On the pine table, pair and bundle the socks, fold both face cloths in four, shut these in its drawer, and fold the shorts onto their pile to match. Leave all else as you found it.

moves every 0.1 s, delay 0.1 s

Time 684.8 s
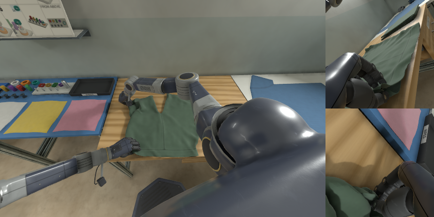C552 R441655383518595525402517505000t515536625i522551626m504549626r488550622l473551609e526578342 L466654302543587525425550456004t515463625i521442625m504447626r488449622l472446609e383572239 E466552

Rt504532485i497483492m501492495 Lt500494500i500505500m500506500l500505500
Rt505538481i497479490m501490495 Lt500492499i500505500
Rt505537481i497479490 Lt500493499i500506500
Lt500496498i500507499
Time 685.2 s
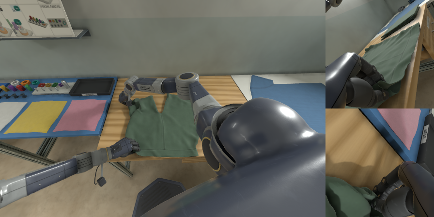C552 R441655383518595525402517505000t515538625i523551626m504549625r488547622l473549609e526578342 L466654302543587525425550456001t515462626i521444626m504449627r488453621l472451609e383572239 E466552

Li500509498
Lt501484495i500508497m501507497
Lt503469489i499513494m501509495
Rt505537481i497478489m501490495 Lt505457480i498518491m501512493
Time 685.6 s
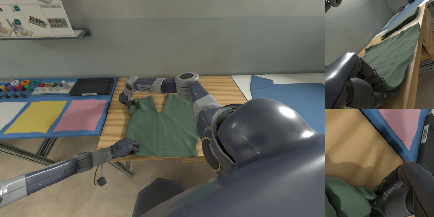C552 R441655383518595525402517505000t514538625i522551626m504549625r488547622l473549609e526578342 L466654302543587525425550456000t515464626i522449626m504451627r488453621l472451609e383572239 E466552

Lt505457479i497519490
Lt505458479
hold
Li496521490
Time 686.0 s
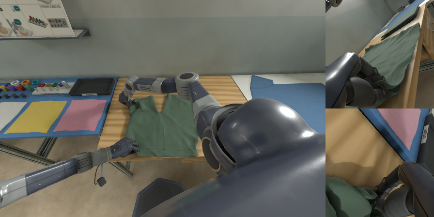C552 R441655383518595525402517505000t515539625i522551626m507549626r488547622l473549609e526578342 L466654302543587525425550456000t515460626i523447626m505449627r488453621l472451609e383572239 E466552

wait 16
R499497499500501500500 L500498499
R498494499500503501500 L499497499
R496490500499505502500 L498494499
R494487502498507503500 L498492499
R493485503498508504500 L498492500
